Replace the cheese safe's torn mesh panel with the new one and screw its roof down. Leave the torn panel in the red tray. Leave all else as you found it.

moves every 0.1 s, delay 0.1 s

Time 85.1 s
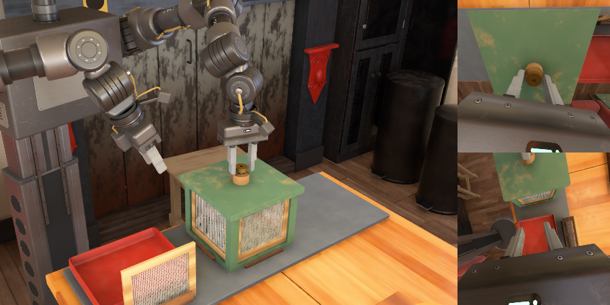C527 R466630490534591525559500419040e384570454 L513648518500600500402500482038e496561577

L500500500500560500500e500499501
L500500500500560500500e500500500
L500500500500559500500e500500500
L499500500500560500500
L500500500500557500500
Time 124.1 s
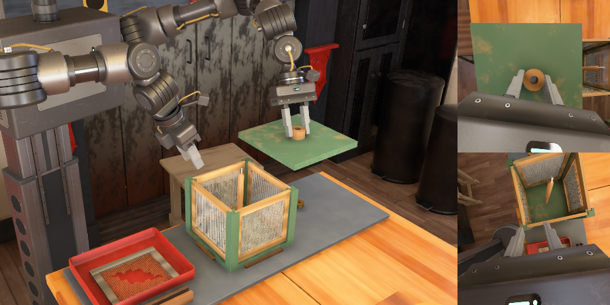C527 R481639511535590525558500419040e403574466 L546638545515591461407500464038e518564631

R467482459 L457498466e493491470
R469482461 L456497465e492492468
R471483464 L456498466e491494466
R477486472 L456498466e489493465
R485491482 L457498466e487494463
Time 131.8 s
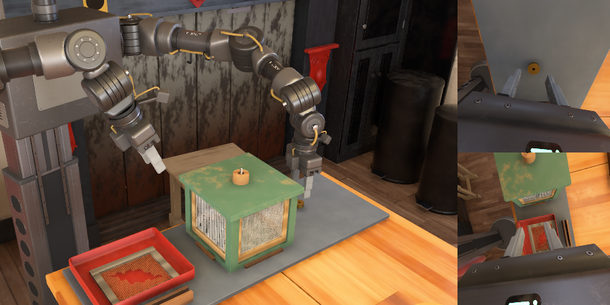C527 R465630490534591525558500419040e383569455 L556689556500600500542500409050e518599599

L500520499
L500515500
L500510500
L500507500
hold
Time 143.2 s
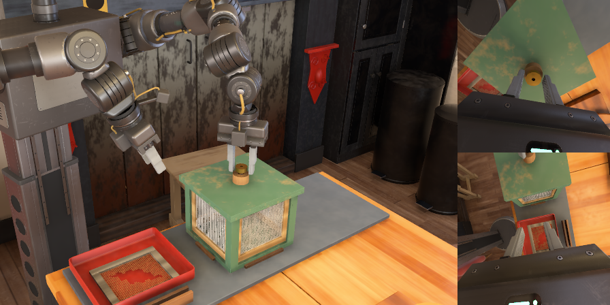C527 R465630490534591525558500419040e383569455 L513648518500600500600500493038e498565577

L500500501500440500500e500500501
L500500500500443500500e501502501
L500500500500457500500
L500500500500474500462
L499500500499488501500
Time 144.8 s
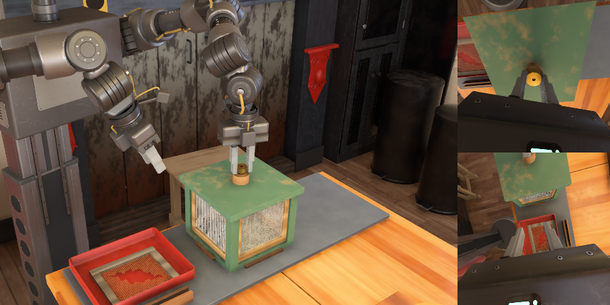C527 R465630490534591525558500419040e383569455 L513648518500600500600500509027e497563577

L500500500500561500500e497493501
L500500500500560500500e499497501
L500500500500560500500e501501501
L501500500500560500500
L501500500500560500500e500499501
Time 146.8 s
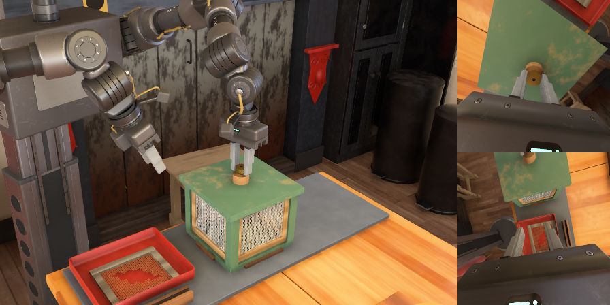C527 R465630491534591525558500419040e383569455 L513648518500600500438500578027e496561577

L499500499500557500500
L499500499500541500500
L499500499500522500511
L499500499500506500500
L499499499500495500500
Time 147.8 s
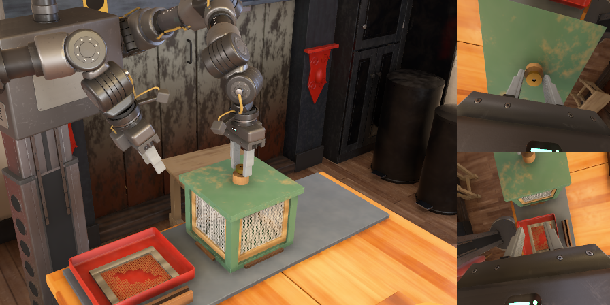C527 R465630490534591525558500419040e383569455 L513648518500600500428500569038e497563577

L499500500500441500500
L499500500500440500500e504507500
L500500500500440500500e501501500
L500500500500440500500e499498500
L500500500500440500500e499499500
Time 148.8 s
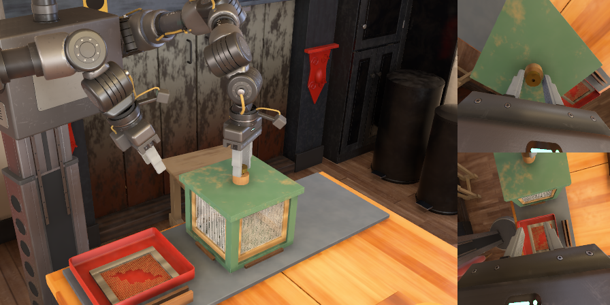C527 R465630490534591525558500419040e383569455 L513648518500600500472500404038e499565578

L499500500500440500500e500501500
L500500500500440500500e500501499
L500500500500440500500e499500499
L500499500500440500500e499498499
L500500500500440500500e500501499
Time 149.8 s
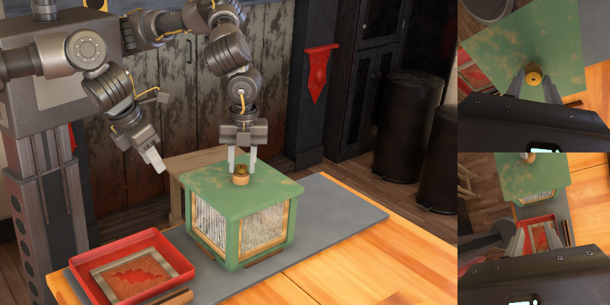C527 R465630490534591525558500419040e383569455 L513649518500600500598500520038e498566577

L500499500500443500500
L500500500500457500500
L500500501500474500462
L500500501500488500500
L500499500500495500500
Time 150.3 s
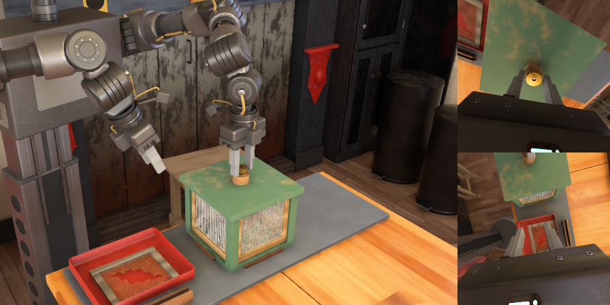C527 R466630490534591525558500419040e383569455 L513648518500600500567500574037e499567577

L500500500500498500500
hold
hold
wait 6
L500500500500523500500e497492501
L500500500500546500500
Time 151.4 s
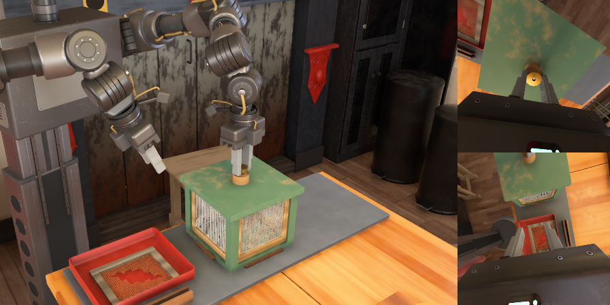C527 R465630490534591525558500419040e383569455 L513648518500600500567500574027e499567577

L500500500500560500500
L500500500500561500500
L500500500500561500500
L500500500500560500500e498496500
L501500500500561500500
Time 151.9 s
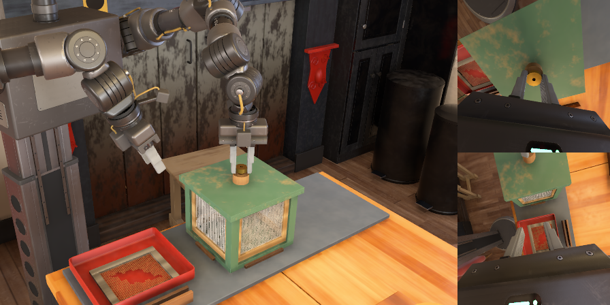C527 R465630490534591525558500419040e383569455 L513648518500600500599500484027e496562577

L501500500500562500500e500499500
L501500500500562500500
L501500500500561500500e501502500
L501500500500561500500e501502500
L501500500500560500500e501502500
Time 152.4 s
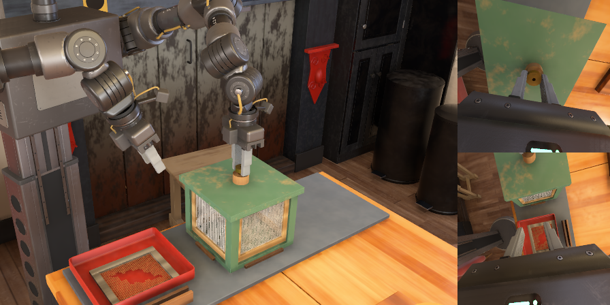C527 R465630490534591525558500419040e383569455 L512649518500600500535500406027e497562577

L501500500500561500500e500500500
L501500500500561500500e500501500
L501500499500561500500e500500500
L501500499500562500500e499499500
L501500499500561500500e500500500
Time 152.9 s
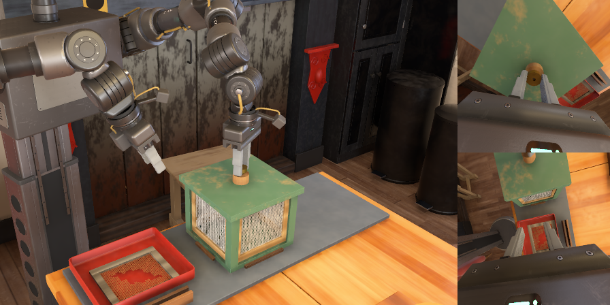C527 R465630490534591525558500419040e383569455 L513649518500600500437500422027e497561577

L501500499500561500500e500501500
L501500499500561500500e500500500
L501500499500560500500e499499500
L501500499500560500500e500501500
L500500499500561500500e500501500
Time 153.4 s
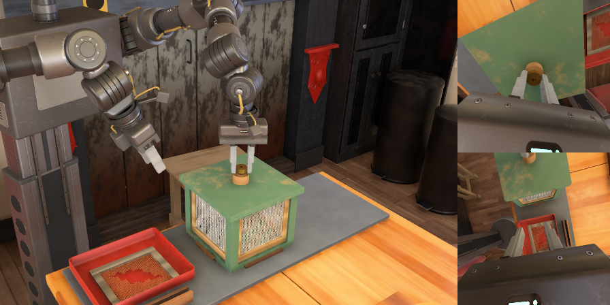C527 R465630491534591525558500419040e383569455 L513649518500600500401500515027e496562577

L500500499500561500500
L500500499500562500500e499499500
L500501499500562500500
L500500499500558500500
L500500499500541500500
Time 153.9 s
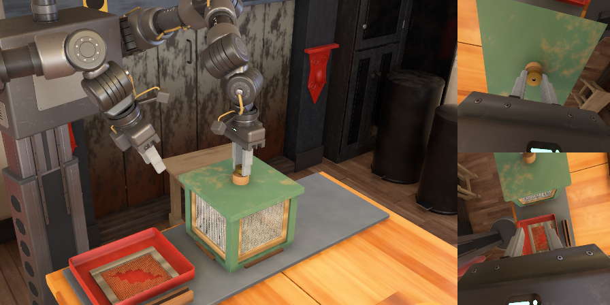C527 R465630490534591525558500419040e383569455 L513649518500600500463500593027e495560577

L500500499500522500511
L500500500500506500500
L500500500500495500500
L500500500500474500500
L500500500500454500500
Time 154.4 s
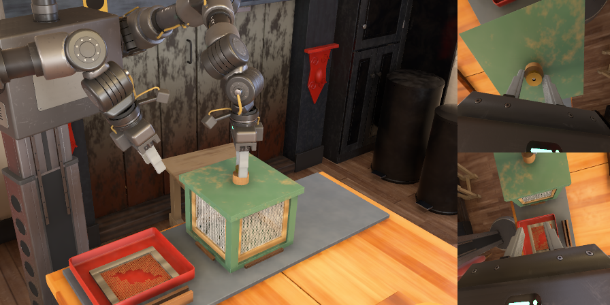C527 R465630490534591525558500419040e383569455 L513649518500600500485500599038e495559577

L500500500500443500500
L500500500500441500500
L500500500500440500500
L500500501500440500500
L500500501500440500500e504506501
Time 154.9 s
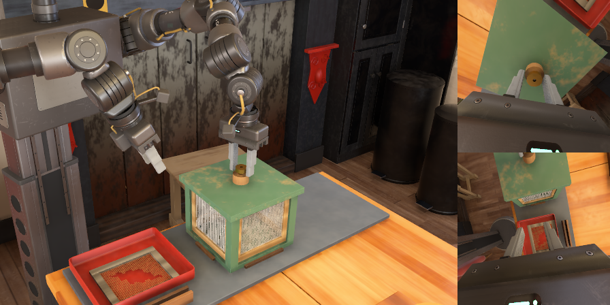C527 R465630490534591525558500419040e383569455 L513649518500600500410500544038e498566577

L499500500500440500500e500500501
L499500500500440500500e499498500
L499500500500440500500e500500500
L500500500500439500500e500500500
L500500500500440500500e500499500
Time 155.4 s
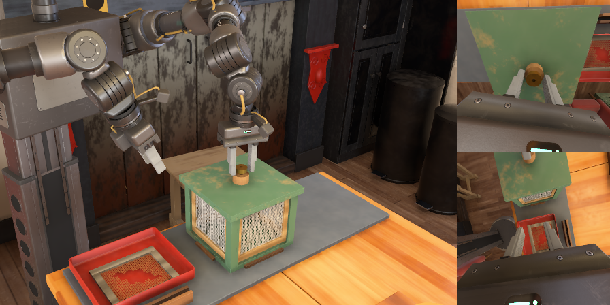C527 R465630490534591525558500419040e383569455 L513649518500600500416500445038e499566577

L500500500500440500500e500499500
L500500500500441500500e500500500
L500500501500440500500e500501500
L500499500500440500500e500500500
L500499500500440500500e500500499
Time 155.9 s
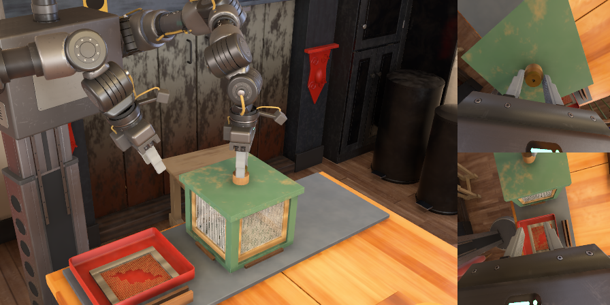C527 R465630490534591525558500419040e383569455 L513649518500600500504500400038e499566578

L499500500500440500500e499499499
L499501501500440500500e499500498
L500500501500440500500e500501500
L500500500500441500500e500501500
L500500500500440500500e499499500
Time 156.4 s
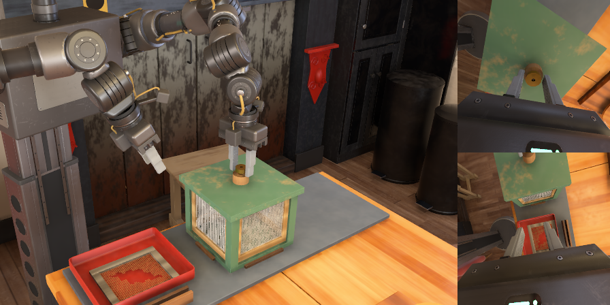C527 R465630490534591525558500419040e383569455 L513649518500600500587500451038e499566577

L500500500500440500500e500501500
L500500501500440500500e500500500
L500500500500440501500e499499499
L500499500500443500500
L500499500500457500500
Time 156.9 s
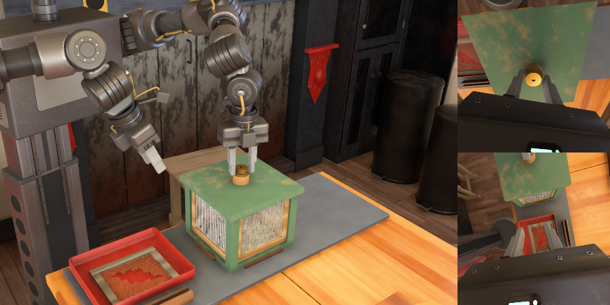C527 R465630490534591525558500419040e383569455 L513649518500600500587500550038e498566577

L500500501500475500462e502502501
L500500500500488500500
L500500500500494500500
hold
hold
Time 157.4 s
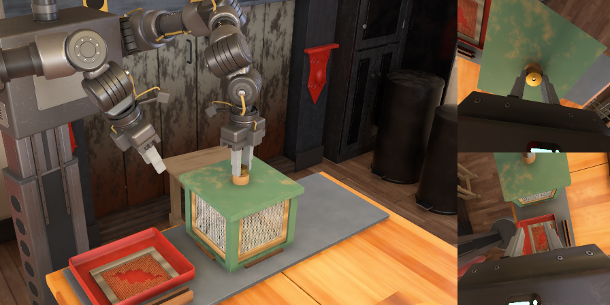C527 R465630490534591525558500419040e383569455 L513649518500600500565500576027e499567577

hold
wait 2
L500500500500523500500
L500500500500547500500
L500500500500561500500
L500500501500561500500e493485501
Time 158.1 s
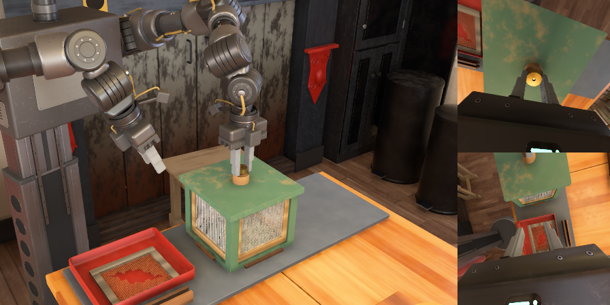C527 R465630490534591525558500419040e383569454 L513649518500600500589500545027e498565577

L500500501500561500500e495489502
L500500501500561500500e498495501
L501500501500561500500e500499501
L501500501500561500500e500499500
L501500500500560500500e500500500
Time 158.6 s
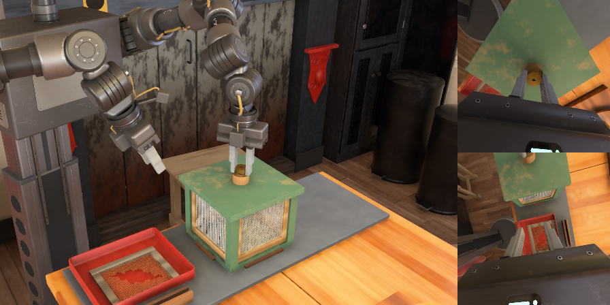C527 R465630490534591525558500419040e383569455 L513649518500600500584500445027e496562577

L501500500500561500500e501501500
L501500500500561500500e500500500
L501500500500561500500e500500500
L502500500500561500500e500500500
L502500500500561500500e500500500
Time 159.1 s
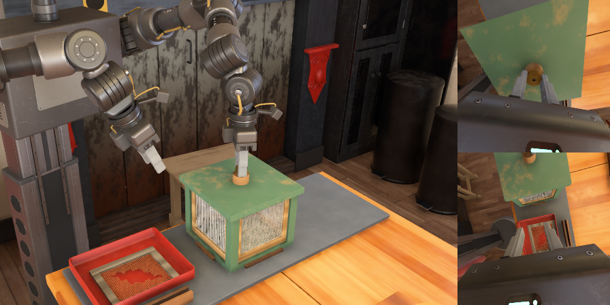C527 R465630491534591525558500419040e383569455 L512649518500600500495500400027e497562577

L502500500500562500500e500500500
L502500499500561500500e499499499
L501500499500561500500e499500499
L501500499500561500500e499501499
L501500499500561500500e499500499
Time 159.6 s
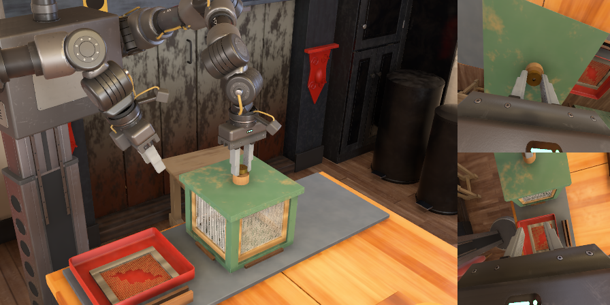C527 R465630491534591525558500419040e383569455 L513649518500600500411500454027e496561577

L501500499500562500500e499499499
L501500499500562500500e500501499
L500500499500561500500e500501499
L500500499500561500500e500501499
L500500499500561500500
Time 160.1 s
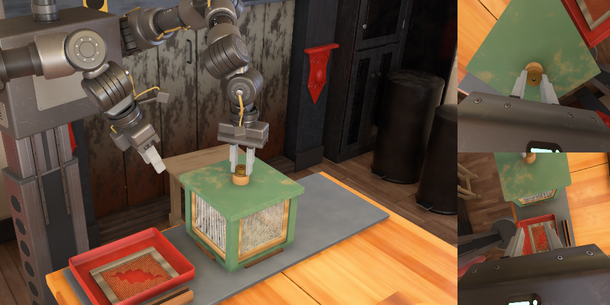C527 R465630490534591525558500419040e383569455 L513649518500600500416500554027e497561577

L500500499500561500500e495494499
L500500499500558500500
L499500499500542500500
L499500499500523500511
L499500500500506500500
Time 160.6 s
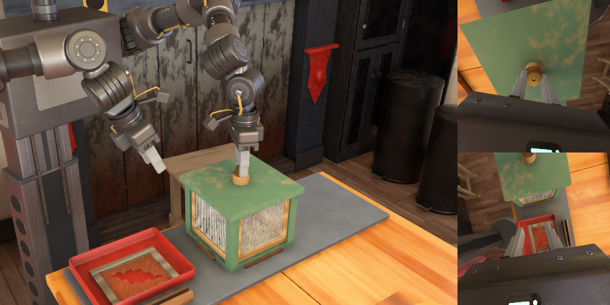C527 R465630490534591525558500419040e383569455 L513649518500600500489500599027e494558577

L500500500500494500500
L500499500500473500500
L500500500500453500500
L500500500500443500500
L500500501500440500500
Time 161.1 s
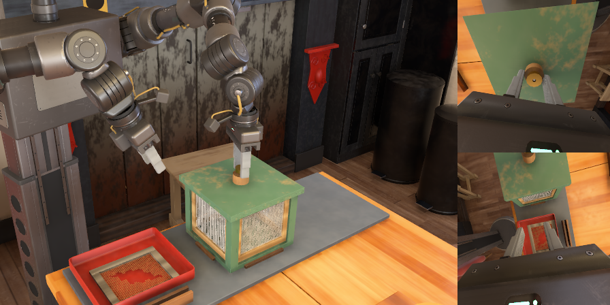C527 R465630490534591525558500419040e383569455 L513649518500600500451500587038e496561577

L500500500500439500500
L500500500500440500500
L500500500500440500500e503507499
L500500501500439500500e501501500
L500500500500440500500
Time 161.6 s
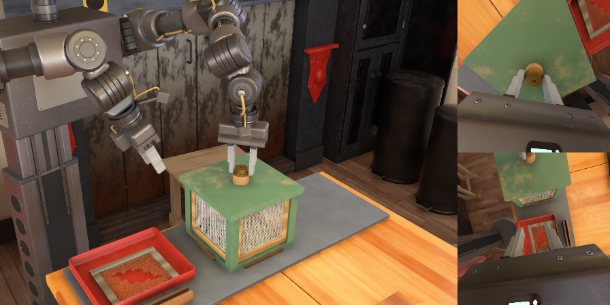C527 R465630490534591525558500419040e383569455 L513649518500600500400500502038e499566577

L500500500500440500500e500500500
L500500500500440500500e499498500
L500499500500440500500
L499500500500440500500e501502500
L499500501500440500500e499497500
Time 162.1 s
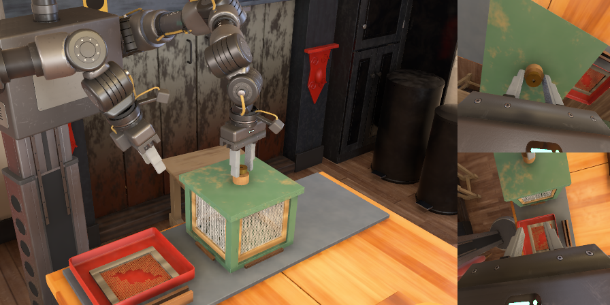C527 R465630490534591525558500419040e383569455 L513649518500600500447499415038e499567578

L500499501500440500500e498496499
L500499501500440500500e499499499
L500500500500439500500e500501500
L500500500500439500500e500500500
L500501500500440500500e500501499
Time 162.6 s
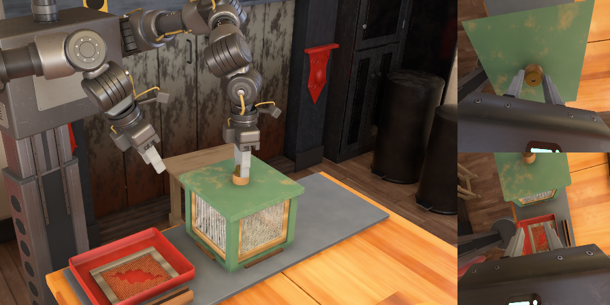C527 R465630490534591525558500419040e383569455 L513649518500600500545500411038e499566578

R500500500 L500500500500440500500e499500499
L499500500500440501500e499499499
L499499500500443501500
L500500501500457500500e501501501
L500500501500473500462
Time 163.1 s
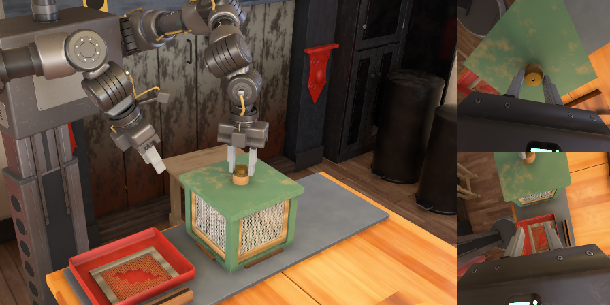C527 R465630490534591525558500419040e383569455 L513649518500600500599500490038e499567577

L500499500500487500500e498496500
L500500500500494500500
L500500500
hold
hold
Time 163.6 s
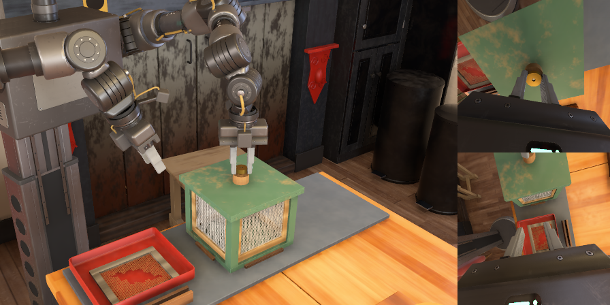C527 R465630490534591525558500419040e383569455 L513649518500600500600500508027e499566577

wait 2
L500500500500523500500
L500500500500546500500
L500500500500559500500
L500500500500560500500
L501500500500560500500e497494500
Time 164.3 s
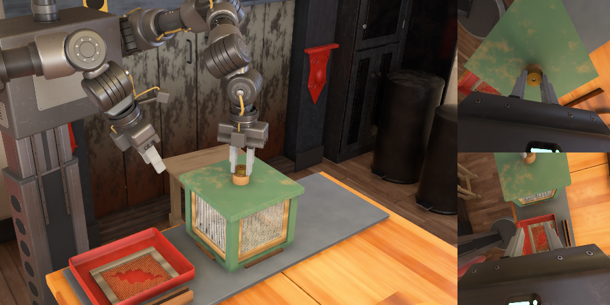C527 R465630490534591525558500419040e383569455 L513649518500600500587500450027e497562577

L501500500500560500500e498497500
L501500500500560500500e499499500
L501500500500560500500e500500501
L501500500500561500500e501501501
L501500500500561500500e500500500
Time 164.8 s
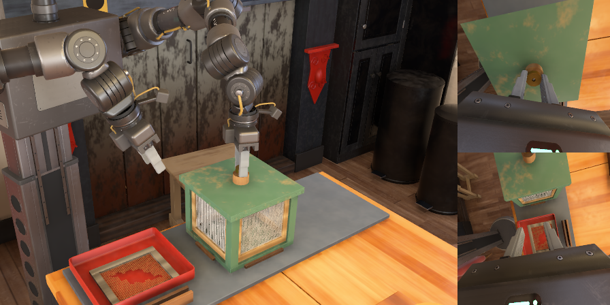C527 R465630490534591525558500419040e383569455 L513649518500600500502500400027e496562577

L501500500500560500500e500500500
L501500499500560500500e500500501
L501500499499560500500e501501501
L501500499499561500500e501500501
L500500499500561500500e499499500
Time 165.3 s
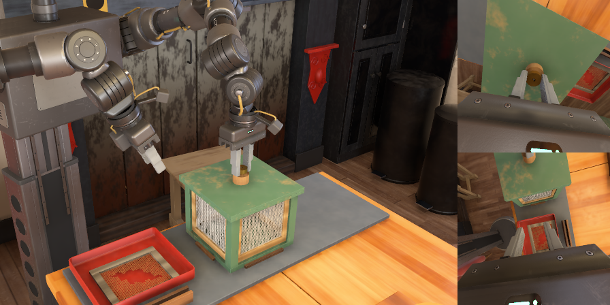C527 R465630490534591525558500419040e383569455 L513649518500600500410500456027e496562577

L500500499500561500500e500500500
L500500499500560500500e501501501
L500500499500560500500e500500500
L500500499500561500500e499499500
L500500499500557500500e500501500
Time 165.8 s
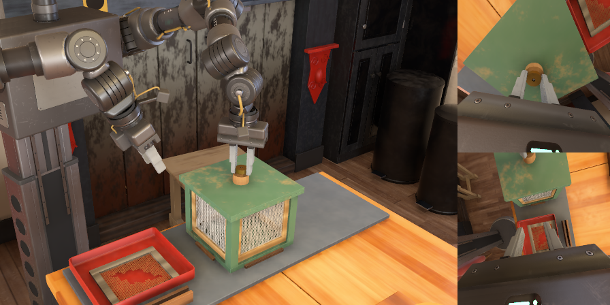C527 R465630490534591525558500419040e383569455 L513649518500600500411500546027e496561577

L500500500500538500500
hold
hold
hold
hold
L501500500500502500511
